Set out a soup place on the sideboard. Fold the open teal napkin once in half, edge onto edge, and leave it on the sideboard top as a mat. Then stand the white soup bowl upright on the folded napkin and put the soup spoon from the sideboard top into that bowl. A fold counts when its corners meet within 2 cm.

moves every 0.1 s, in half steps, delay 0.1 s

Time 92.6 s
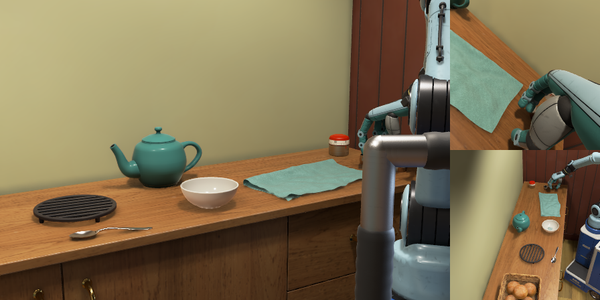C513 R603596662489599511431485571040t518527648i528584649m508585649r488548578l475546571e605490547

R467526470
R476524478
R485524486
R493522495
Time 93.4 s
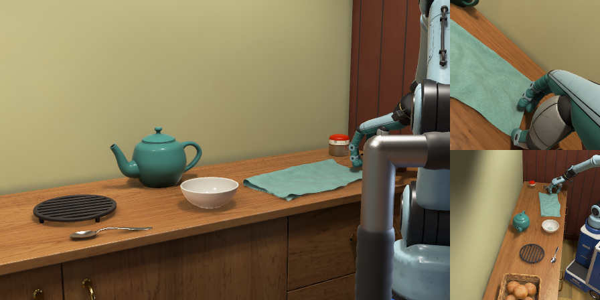C513 R597604656489599511431485571040t518527648i528584649m508585649r488548578l475546571e604492544

hold
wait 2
R495502504t500500501
R491502505
R488502508
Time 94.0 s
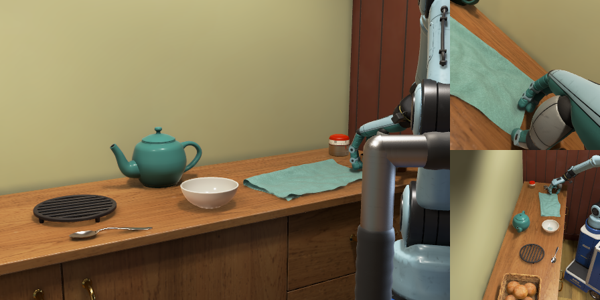C513 R597605656489599511431485571040t518526648i528584649m508585649r488548578l475546571e604492545

R487504509
R487504509t501502500
R487504509
R487504509
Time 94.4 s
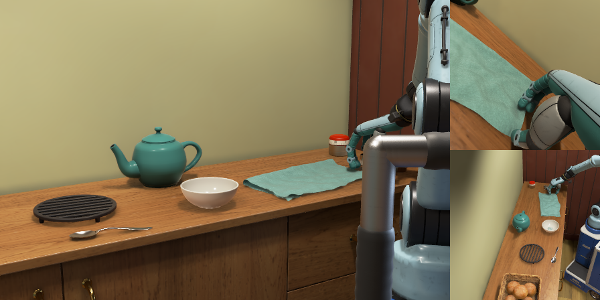C513 R595605658490599511431485571041t517525648i528584649m508585649r488548578l475546571e604492545

R487504509t501503500
R490504506
hold
hold
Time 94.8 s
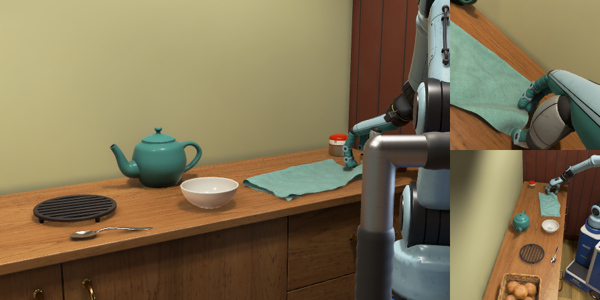C513 R593605659490599511431485571040t518527648i528584649m508585649r488548578l475546571e605492546

hold
R498490501t501501499
R501476502
R509462508
R517456514t500499500
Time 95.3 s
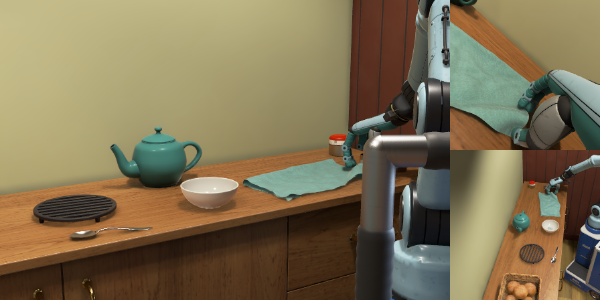C513 R593604659490599511431485571039t518528648i528584649m508585649r488548578l475546571e604492546

R521460519
R521466519
R516478513
R509488508
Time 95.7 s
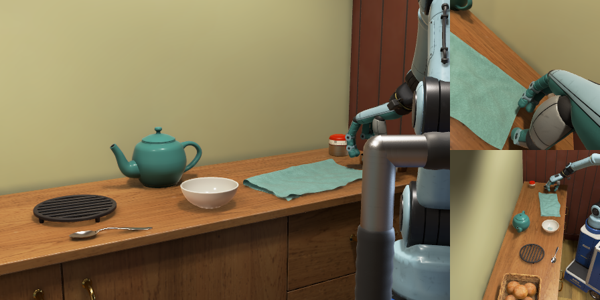C513 R596597662489599511431485571039t518528648i528584649m508585649r488548578l475546571e604490545

hold
hold
hold
R489502509i500499500m500499500
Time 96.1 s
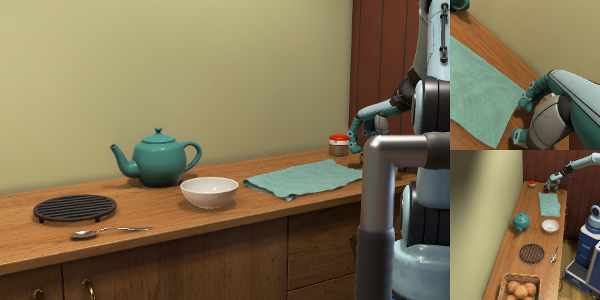C513 R597595663489599511431485571039t518528648i528584649m508585649r488548578l475546571e605490546

R477504519500498500500t500504500i500496500m500495500
R469506529t500507500i500492500m500492500
R465508533500496500500t500510500i500490500m500490500
R463506534t500502500i499499500m500499500
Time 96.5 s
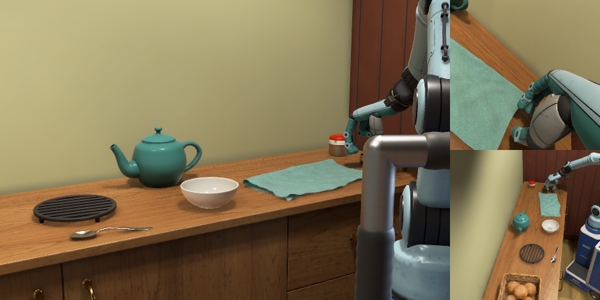C513 R593596666489599511431485571028t518533648i529578649m508579649r488548578l475546571e605490548

R462508535500496500500t501512497i499495499m500494498r500500498l500501498
R462508535t499500500i500498500m500498500r500499501l500501500
R463508537500496500500t499501501i500497501m500497501l500500501
R465510533500496500500t500499500i500500501m500500501r500500501l500499501
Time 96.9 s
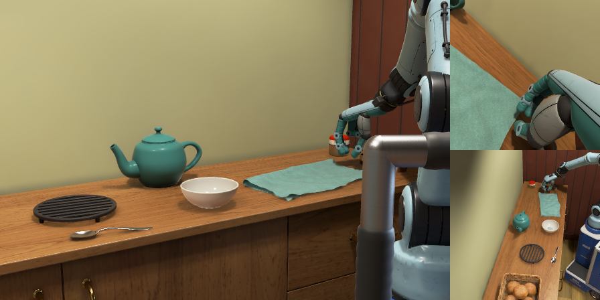C513 R587597672490599510429485569016t518539647i528574649m508573648r488548578l475547570e605491554

R469510529500496500500t501514496i499493498m499493497r500501497l500500498
R476512521t500500501i500499500m500499500r500501500l501500500
R485514516t500503500i500496499m500497499r500500499l501500499
R491516508t499493503i501503501m500503502r500500502l500500501
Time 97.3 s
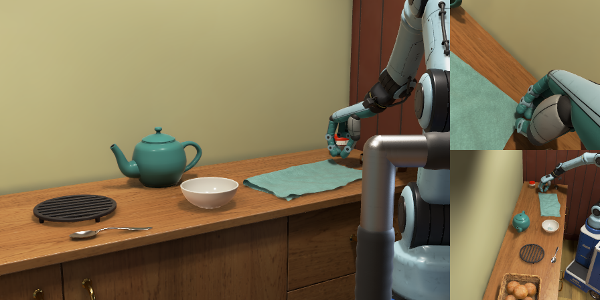C513 R582599677490599509428486568009t518543647i528571649m507570648r488548578l475547570e605492560

R495520504500500500500t500496501m500502501
R497520503r500500501l500500501
R498520501
R500520500
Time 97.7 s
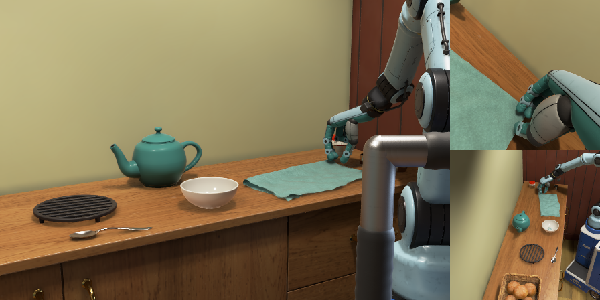C513 R581603678490599509428486568016t518539648i528572649m507572649r488548579l474547571e605493563

R502518499
R500514500
hold
R500502500
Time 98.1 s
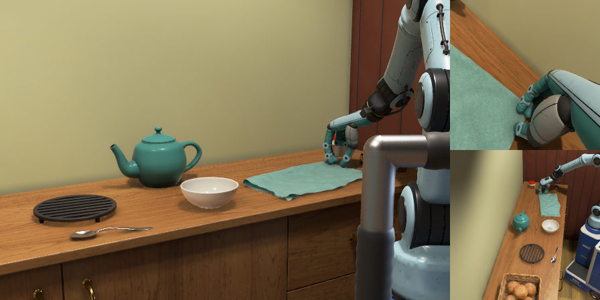C513 R581605678490599509428486568016t518539648i528573649m507572649r488548579l474547571e605494564

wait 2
R498502504
R495502507t499500500
R493502511
R492502512
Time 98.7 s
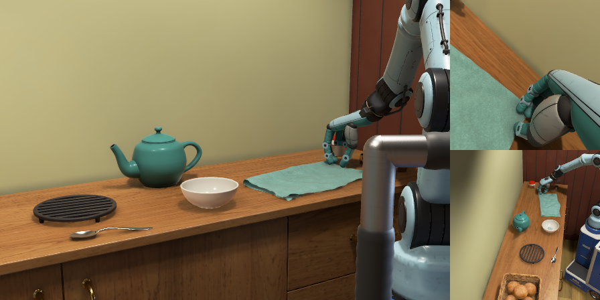C513 R581605678490599509428486568016t518539648i528573649m507572649r488548579l474547571e605494564

R492502512
R492502512
R492502512
R492502512
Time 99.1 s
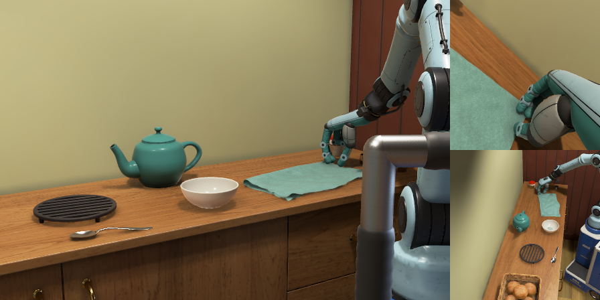C513 R579605681490599509428486568016t518538648i528573649m507572649r488548579l474547571e605494566

R492502512t500501500
R492502512
hold
hold
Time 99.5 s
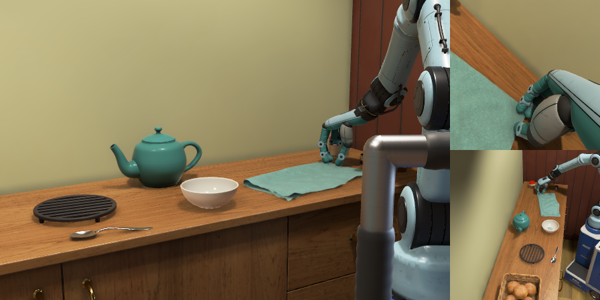C513 R578605683490599509428486568016t518539648i528573649m507572649r488548579l474547571e605495568

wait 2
R498490501t500499500i500501500m500502500
R500478500500502500500t500495500i500505500m500505500
R502466499t500494500m500505500
R506462495499502498500t500496500
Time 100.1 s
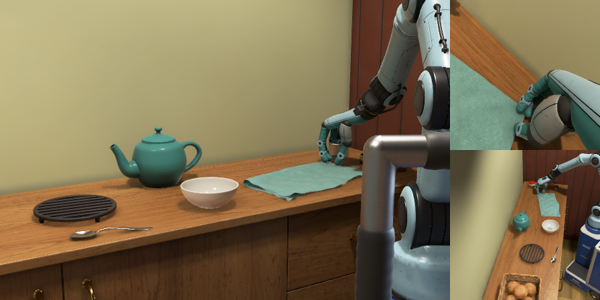C513 R578604683490599509428486568019t518538648i528574649m507574649r488548579l474547571e605494568

R517464486499502498500
R527468477499504498500
R537472466499504498500
R543476461497504497500
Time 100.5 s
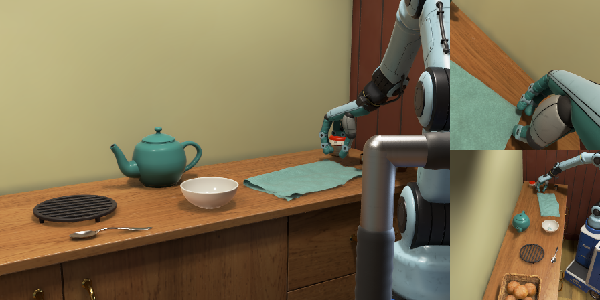C513 R580598681491599509429487569026t518534648i528577649m507578649r488548579l474547571e605492563

R549478458
R547480457497504497500
R543482464
R531486471
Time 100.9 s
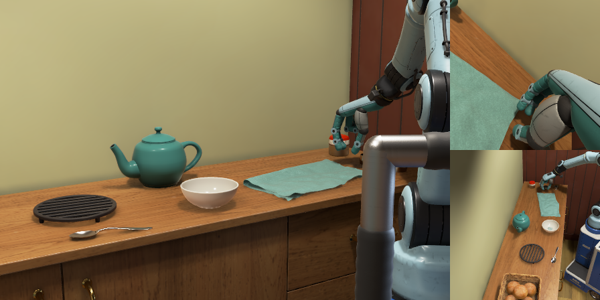C513 R588594674492599508430488571026t518534648i528577649m507578649r488548579l474547571e605490555

R520492483
hold
hold
hold
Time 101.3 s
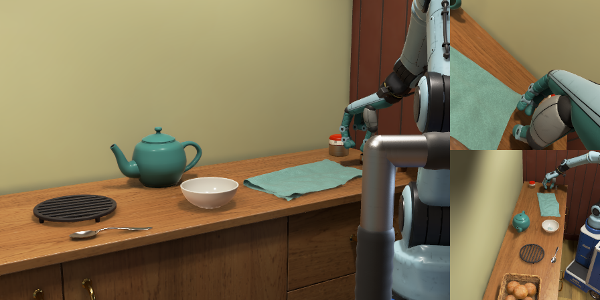C513 R592592670492599508431489571026t518534648i528577649m507578649r488548579l474547571e605489551

hold
R485498489497502500500
R468496475496506498500
R443494454495508497500
R424494439495512494500
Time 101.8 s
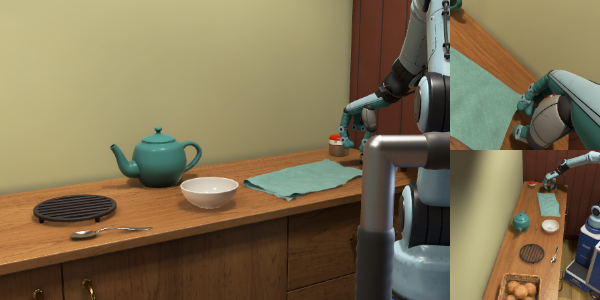C513 R590592669493600507432490572026t518534648i528577649m507578649r488548579l474547571e605489550

R409492425493514495500e495482420
R401492419493514495500
R396492415492514494500
R395490414492514494500
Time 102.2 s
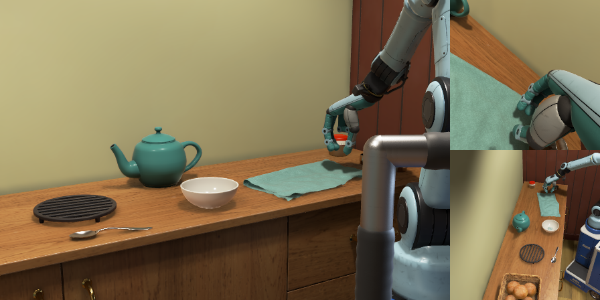C513 R576591657497600504437495578026t518534648i528577649m507578649r488548579l474547571e603486537

R395490414492516497500
R396492415492516497500
R396492415492516497500
R399492418492514497500
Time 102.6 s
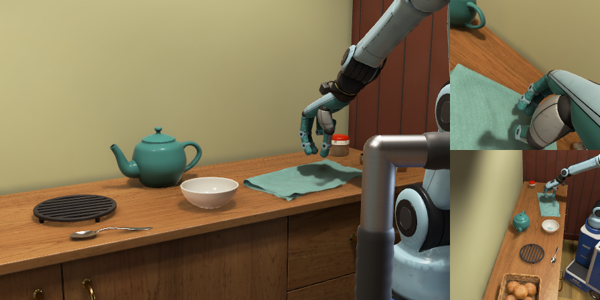C513 R558590642501600499444501583026t518534648i528577649m507578649r488548579l474547571e607484527

R404490422492514497500
R412492428492514497500
R428494443493512498500
R446496459494508500500
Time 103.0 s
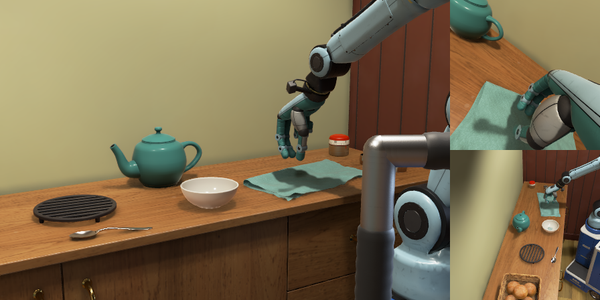C513 R542589628504600495451506587026t518534648i528577649m507578649r488548579l474547571e613483525

R469498476
R487498488497502500500
hold
hold
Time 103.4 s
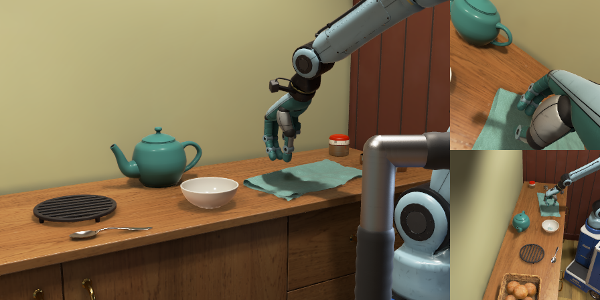C513 R535588623504600493455508589026t518534648i528577649m507578649r488548579l474547571e615483527

hold
R490498501497506500500
R479496497492512499500
R464494494486520499500
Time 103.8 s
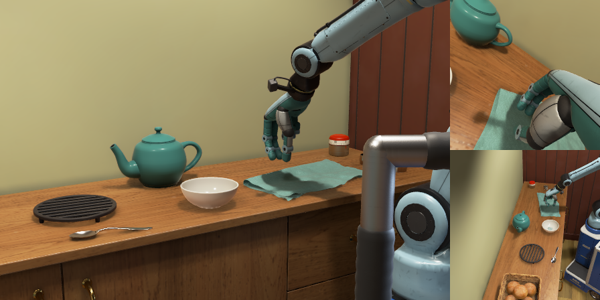C513 R534588623504600491456509589026t518534648i528577649m507578649r488548579l474547571e614483527

R452494493482526497500
R443492491479532497500
R437492491476534497500
R434490491475536498500
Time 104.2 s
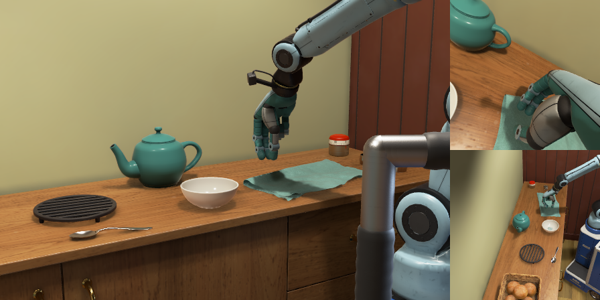C513 R526586621503598480471520594026t518534648i528577649m507578649r488548579l474547571e610482534

R434490491475536498500
R434490491473536496500
R434490491473536496500
R436490489472538498500
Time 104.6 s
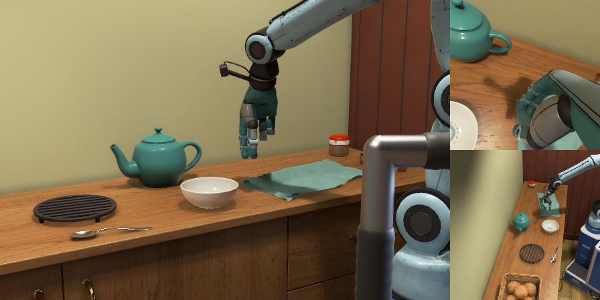C513 R514585619499594466492534594026t518534648i528577649m507578649r488548579l474547571e600481543

R436490489473538499500
R441494490475538498500
R447500490475534498500
R454522484480526498500
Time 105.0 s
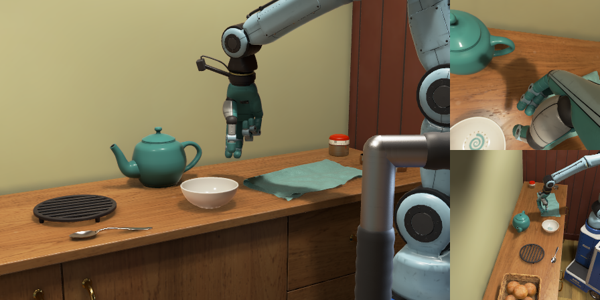C513 R503583616490588453513548587026t518534648i528577649m507578649r488548579l474547571e590482551

R462542480486516499500
R473552478
R486548483497504500500
R495532488
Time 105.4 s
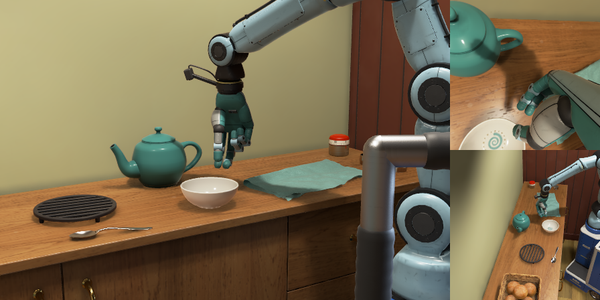C513 R497589613486584447522554581026t518534648i528577649m507578649r488548579l474547571e583484556

hold
hold
hold
R496512493
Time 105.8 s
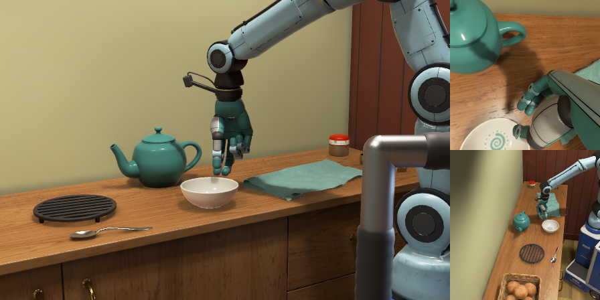C513 R497592612486584447522555581026t518534648i528577649m507578649r488548579l474547571e582484556

R493526485
R490536477
R492538475
R493536477
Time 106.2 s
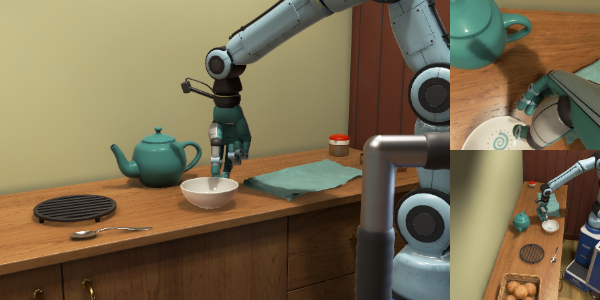C513 R495596609486584447522555581026t518534648i528577649m507578649r488548579l474547571e581485556

R496532480
R497522487
hold
hold
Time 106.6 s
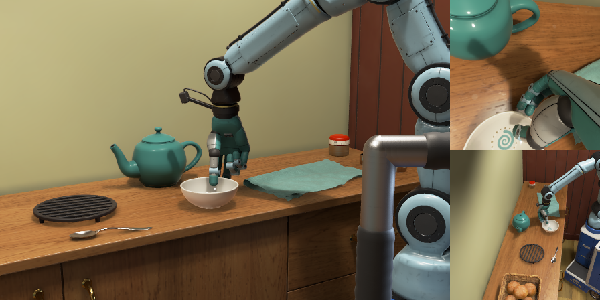C513 R494601606486584447522555581026t518534648i528577649m507578649r488548579l474547571e579485556

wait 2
Rt500505500i500496500m500496500
Rt500506500i500495500m500495500
Rt500506500i500494500m500495500
Rt500505500i500494500m500495500
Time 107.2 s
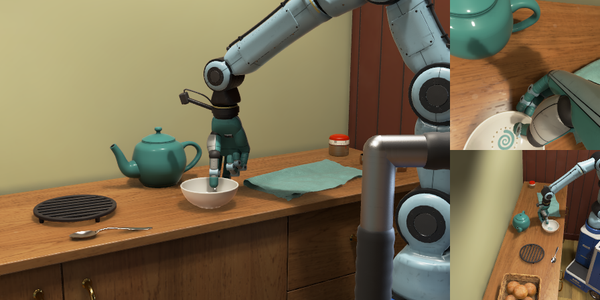C513 R494602606486584447522555581017t518538648i528573649m507574649r488548579l474547571e579485556

Rt500504500i500494500m500495500
Rt500504500i500494500m500495500
Rt500505500i500494500m500495500
Rt500505500i500494500m500495500
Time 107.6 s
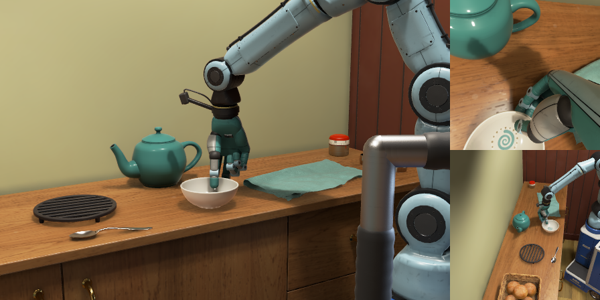C513 R494602606486584447522555581005t518544648i529566650m507568649r488548579l474547571e579485556

Rt500505500i500498500m500494500
Rt500501499i499498499m500498499
Rt501512496i498492497m500495497r500500498l500500499
Rt503525490i497486495m499490494r500500496l501500497
Rt503528488i496485494m499488493
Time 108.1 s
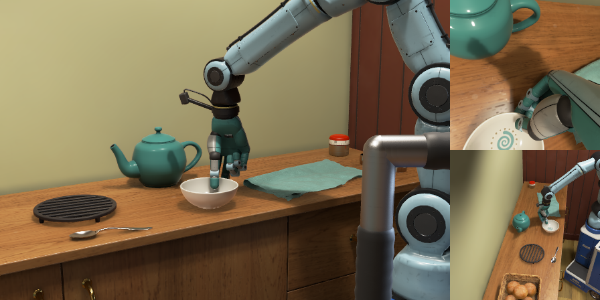C513 R494602606486584447522555581000t518547648i528563650m508564649r488548578l474547571e579485556

Rt503528488m499487493r500500496l501501497
Ri495485494r500500497l501501497
Rr500500497l501501497
Rr500501497l500500497
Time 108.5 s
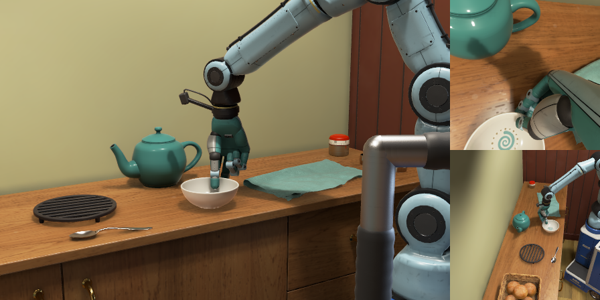C513 R494602606486584447522554581000t518548648i528562650m508563649r488548573l475547567e579485556

hold
Rr500501497l500500497
hold
Rr499501497l500501498
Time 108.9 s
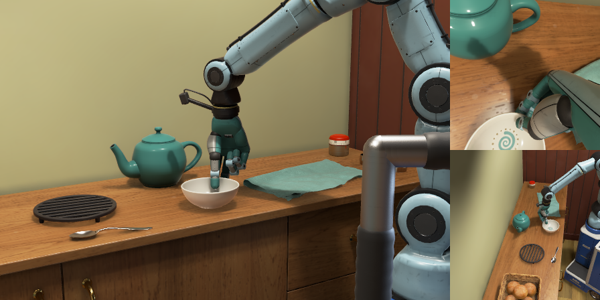C513 R494602606486584447522554581000t517548648i527562650m508563649r489549570l475548563e579485556

hold
R500488500
R500470500r500502499l500501499
R501450502
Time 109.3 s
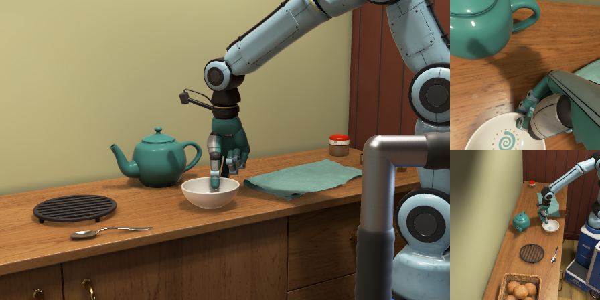C513 R495601606486584447522554581000t517548648i527562650m508563649r488550567l474549561e579485556

R505434503
R517430514500498500500
R532438528500496500500t504529487i498484493m498487493
R554456548500494500500t505532485i497483492m498485492
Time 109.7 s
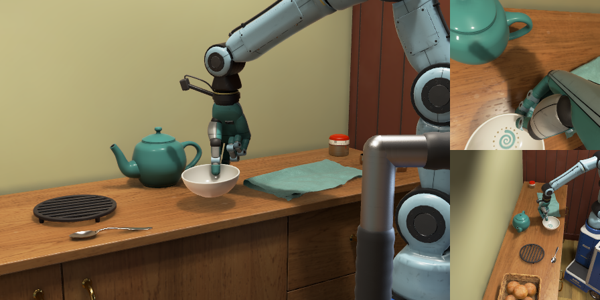C513 R495592607486584448522554581000t517548648i527562650m508563649r488551567l474549560e583484554

R574476565498490501500
R592492580497490500500i495485493
R600498586499488498500i496484493
R602500589500488500500
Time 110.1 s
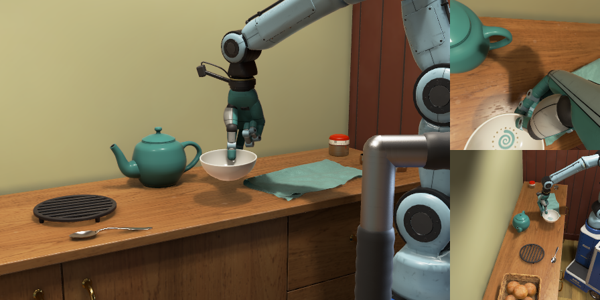C513 R507587617488584447518555582000t518548648i528562649m510563648r488551567l474549560e588483554

R605498589500488500500
R606500591500488500500
R606500591502488499500
R605500592502488499500
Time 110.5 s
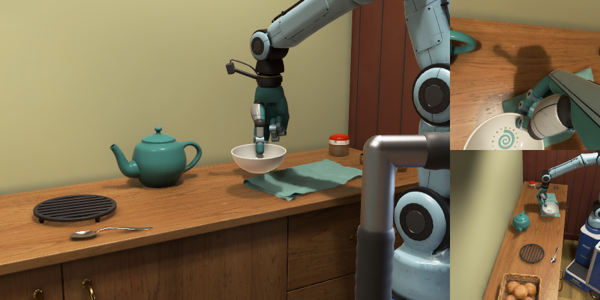C513 R525586632491583446512555583000t518548648i527562650m510563648r488551567l474549560e591483556

R605498592502488499500
R602500589502488499500
R598502584502488499500
R585512575500488497500
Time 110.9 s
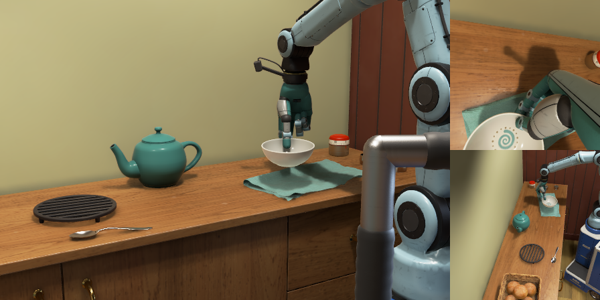C513 R543586647495584446506555584000t518548648i527562650m510563648r488551567l474549560e593483561

R566526559
R545540540
R524546522500498500500
R511538509i497484493m496484491
